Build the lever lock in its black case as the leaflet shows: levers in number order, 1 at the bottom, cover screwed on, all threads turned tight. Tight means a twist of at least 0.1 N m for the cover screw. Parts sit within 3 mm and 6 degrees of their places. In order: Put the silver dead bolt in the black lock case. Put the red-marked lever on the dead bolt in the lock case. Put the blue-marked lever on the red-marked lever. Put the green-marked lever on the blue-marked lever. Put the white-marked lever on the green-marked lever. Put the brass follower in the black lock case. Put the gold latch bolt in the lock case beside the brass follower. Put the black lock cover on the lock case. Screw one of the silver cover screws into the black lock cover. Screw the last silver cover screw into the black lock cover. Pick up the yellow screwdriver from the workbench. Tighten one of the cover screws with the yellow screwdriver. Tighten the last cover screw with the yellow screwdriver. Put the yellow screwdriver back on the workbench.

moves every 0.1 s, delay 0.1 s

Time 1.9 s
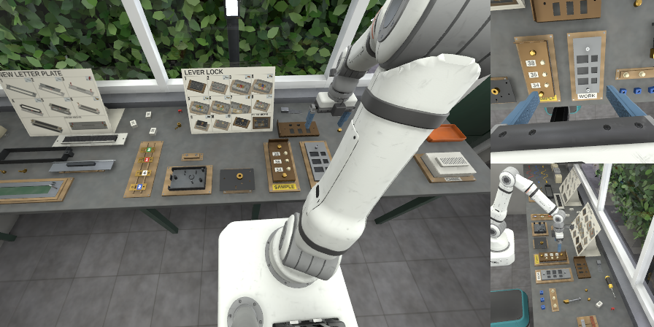C557 R571626372500600499600500507110e546515299

hold
B504500500
B513500500
B524500500
B533500500
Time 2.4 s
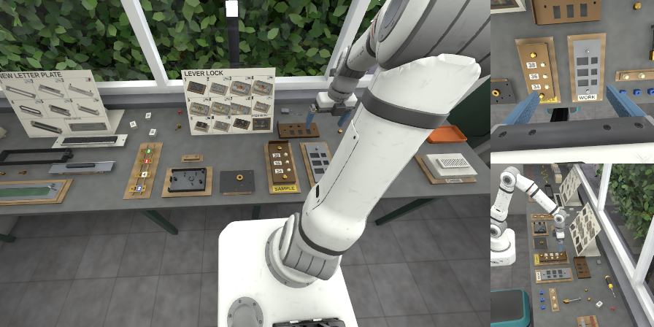C557 R571625372500600500600500507110e546515298

B536500499
B534500499
B527500499
B515500499
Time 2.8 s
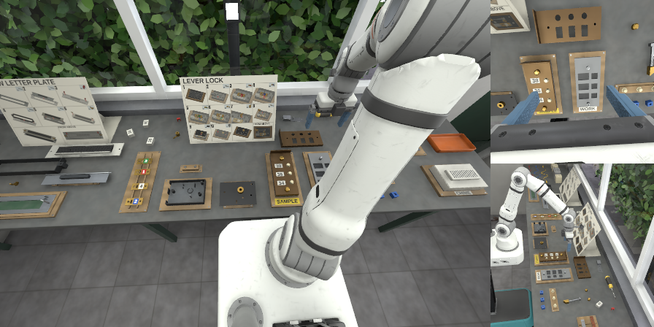C557 R571626371500600499600500507110e546515299

hold
hold
hold
hold
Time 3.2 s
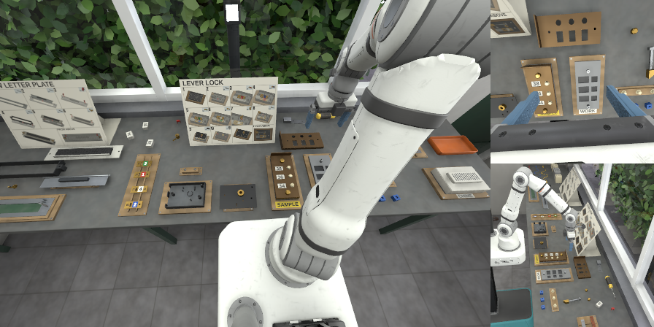C557 R571626372500600499600500507110e546515299

hold
hold
hold
hold
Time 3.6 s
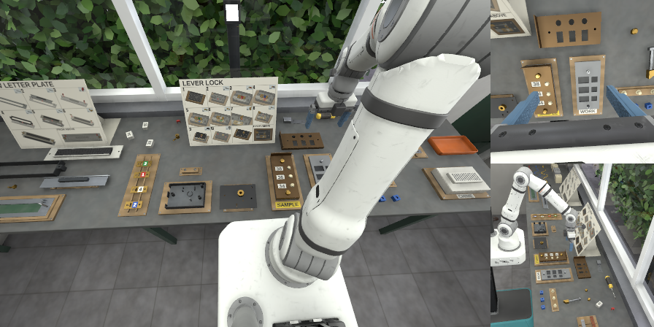C557 R571626372500600499600500507110e546515299

R499504507500495500460 B500500500
R499509516500490500460
R498516529500483500460
R497520538500477500460
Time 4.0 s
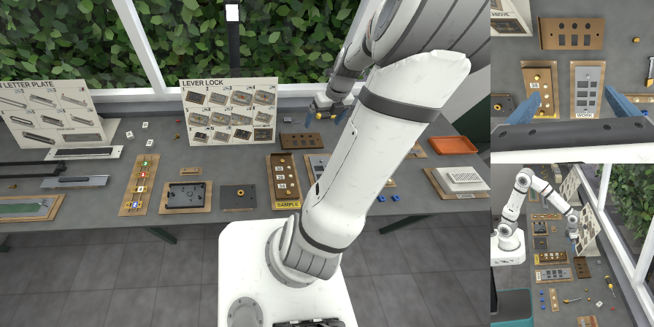C557 R571629378500600499598500520096e547517306

R496524544500472500460
R496525547501471500460
R496526547501471500466
R496525547501471500500
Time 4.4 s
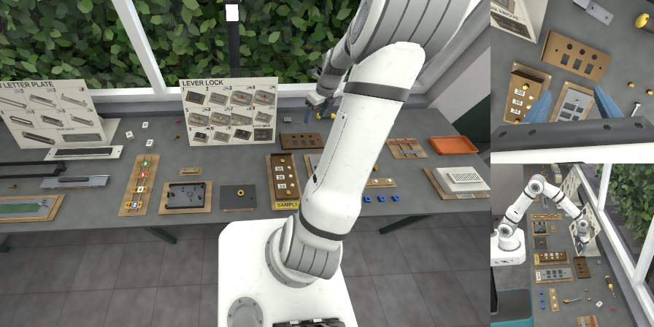C557 R569638394500600499585501553064e549524319

R496525547501470500500
R496525547501470500500
R496525547501471500500
R496525547501471500500
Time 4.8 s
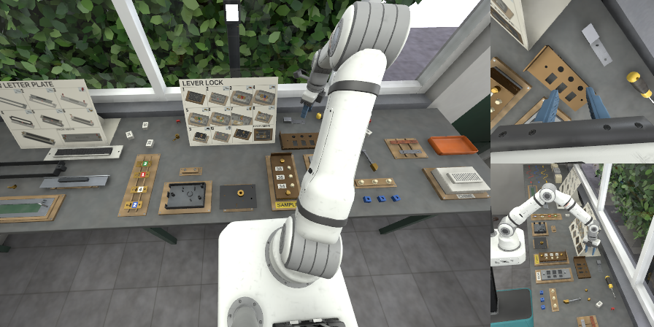C557 R568649414500600499555501584044e551537336

R496526547501471499500
R496527545501472499500
R497529536501477500500
R498530526501484500500
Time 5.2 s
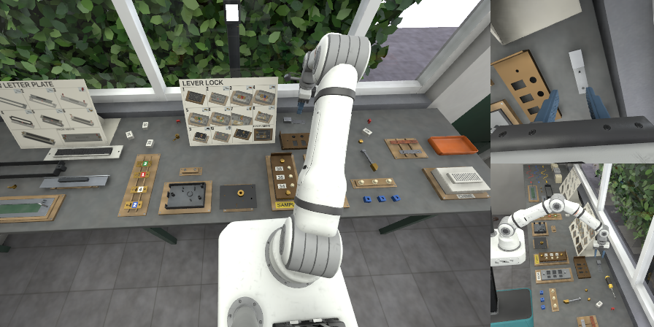C557 R566662434500600499514501599044e551559353

R499525515501491500500
R500519507501496500500
R500512502
R501507499500500500500
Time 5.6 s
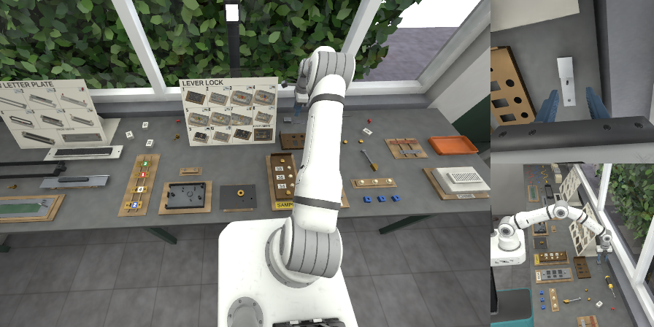C557 R565670438500600500505500600044e551566357

R500503499
hold
hold
R500499500
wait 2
R496506497500501500500
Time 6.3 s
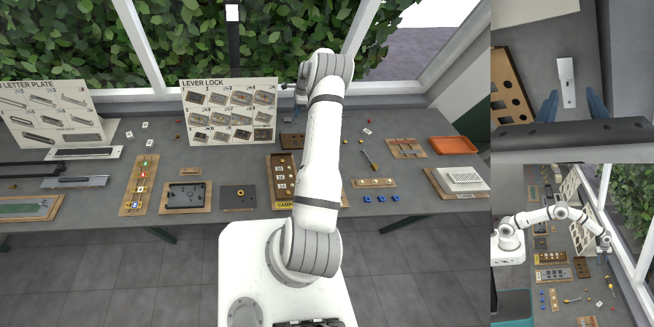C557 R565671438500600500505500600044e551567358

R493513494
R493519494500501500500
R496520496
R498520498
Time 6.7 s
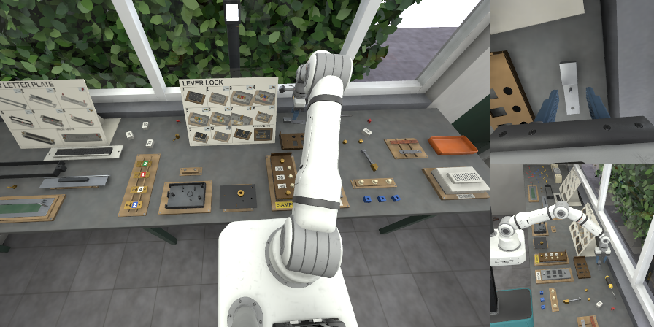C557 R563676437500600500506500600044e551568358

R499516499
R500510500
R500506500
R500503500
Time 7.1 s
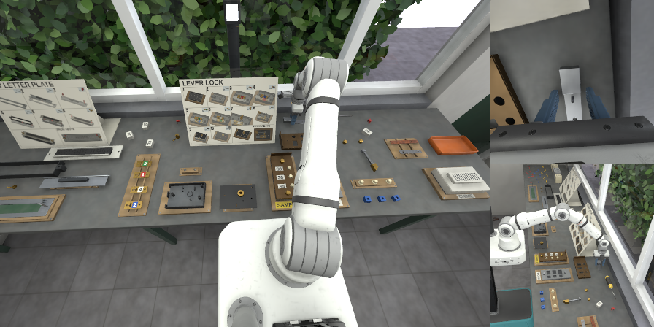C557 R563683436500600500507500600044e551572360

hold
R500500500
hold
R500500500500500500460
R500499500500500500460
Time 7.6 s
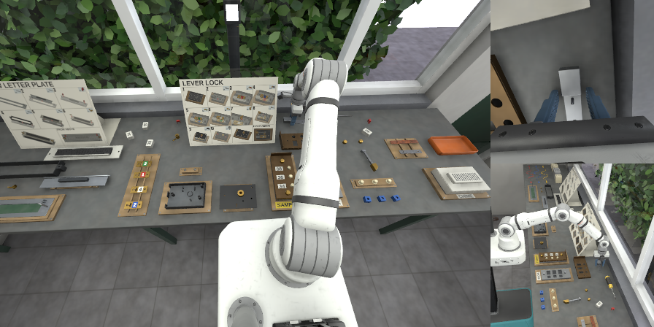C557 R563684436500600500507500600044e551572360

R500499500500500500460
R500500500501500500466
hold
hold
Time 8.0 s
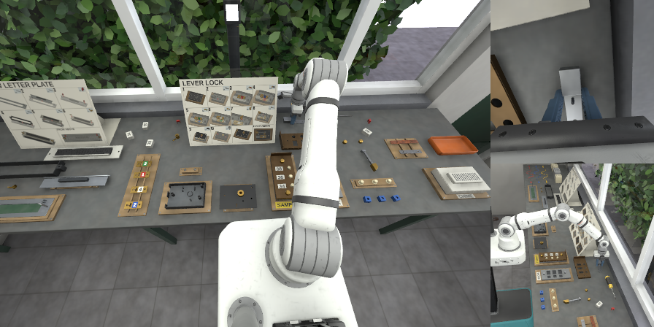C557 R563684436500600501507499600029e551572360

R500499500
R500491499499500500500
R500480499
R500467499
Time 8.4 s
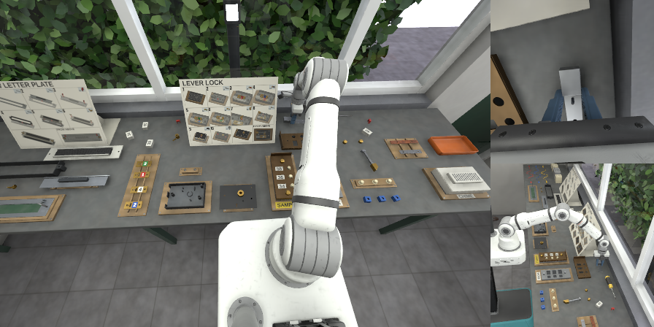C557 R563682436500600500507500600029e550571360

R500460495
R502466478
R503479459
R503491446500499500500
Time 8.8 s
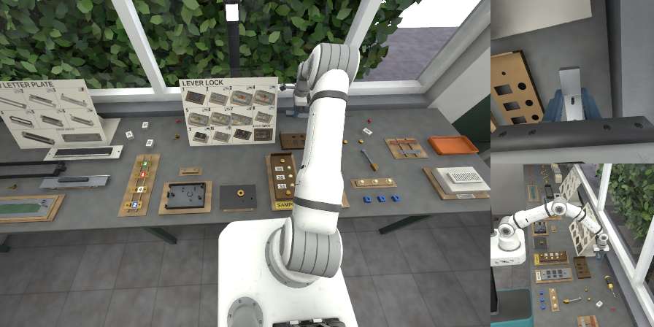C557 R563668430500600500507500600029e550560354

R502497444
R496499444
R489499446499499500500
R478499449
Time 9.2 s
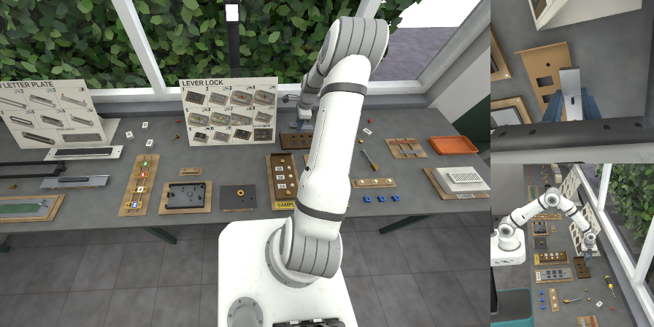C557 R562667404500600500505500600029e549541340

R468500455500498500500
R459500462
R455499467499499501500
R452499470499499501500
